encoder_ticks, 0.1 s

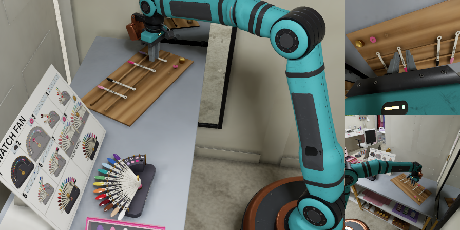R joints 49 19 86 0 75 -9, 580 -588 860, 0 0 -100, 63 77 0, 18. Camera 697 738 1729, -11 -74 -66, -99 12 3
2601,2268,3022,2051,2899,1942,18

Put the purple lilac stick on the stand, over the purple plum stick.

2646,2321,2946,2046,2923,1881,18
